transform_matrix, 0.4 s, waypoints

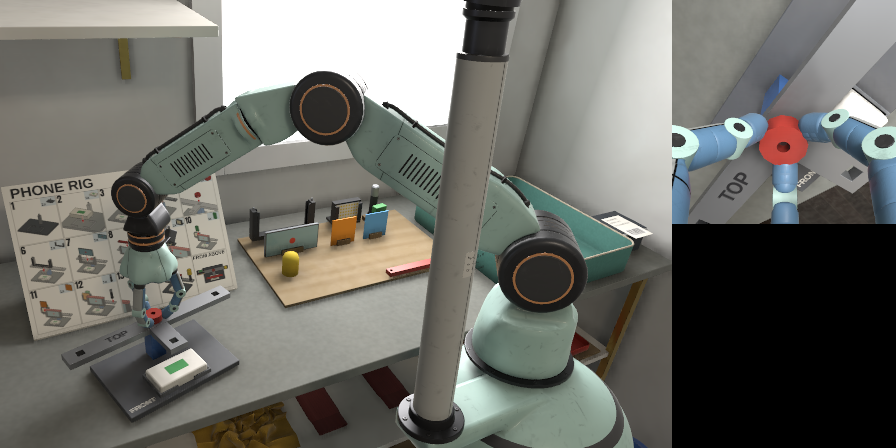R 385 480 109, -1 0 -100, -92 -39 0, 25, tips 0 -21 146, 17 9 146, -17 11 146. Base. Camera -467 620 772, 75 -45 -48, -47 -88 8
matrix: 0.389 -0.921 -0.005 0.385 -0.921 -0.389 0.002 0.480 -0.003 0.004 -1.000 0.109; gripper: 0.025; thumb: 0.000 -0.021 0.146; index: 0.017 0.009 0.146; middle: -0.017 0.011 0.146
base: 0.000 0.000 0.000

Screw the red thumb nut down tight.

matrix: -0.427 -0.904 -0.002 0.385 -0.904 0.427 0.005 0.480 -0.004 0.004 -1.000 0.109; gripper: 0.010; thumb: 0.000 -0.008 0.139; index: -0.002 0.001 0.136; middle: 0.001 -0.001 0.135
